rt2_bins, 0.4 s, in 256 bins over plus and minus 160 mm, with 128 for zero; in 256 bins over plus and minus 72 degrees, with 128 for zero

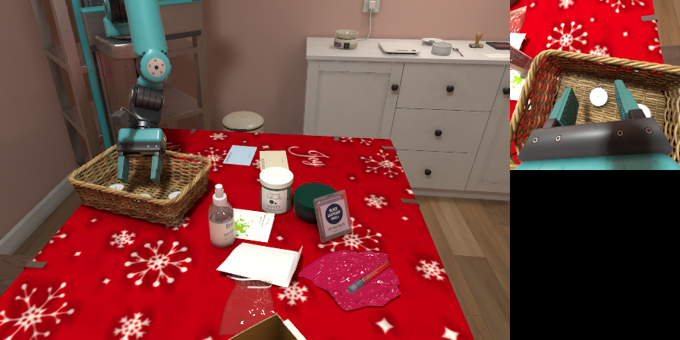R 734 -318 78, 58 -46 -67, -62 -78 0, 60. Camera 1448 -553 512, -68 53 -51, 62 79 0

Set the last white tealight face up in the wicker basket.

0 128 128 174 128 128 128 93
